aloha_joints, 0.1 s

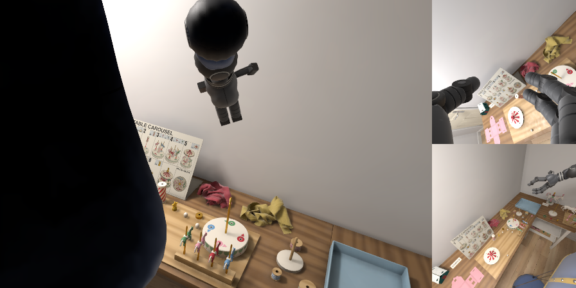R joints 27 105 -19 142 -31 -5 -96, 616 -353 1401, 71 43 -55, -19 -63 -75, 71, tips 0 -51 177, 15 43 178, -15 43 178. Torso joints 897. Base. Camera 16 -803 1645, 71 54 -45, 64 -76 10
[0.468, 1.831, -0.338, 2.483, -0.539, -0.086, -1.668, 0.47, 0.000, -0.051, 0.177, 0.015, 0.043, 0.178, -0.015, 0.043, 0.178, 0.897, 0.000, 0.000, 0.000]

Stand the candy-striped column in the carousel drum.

[0.435, 1.778, -0.336, 2.483, -0.562, -0.094, -1.446, 0.44, 0.000, -0.048, 0.177, 0.015, 0.039, 0.178, -0.015, 0.039, 0.178, 0.897, 0.000, 0.000, 0.000]
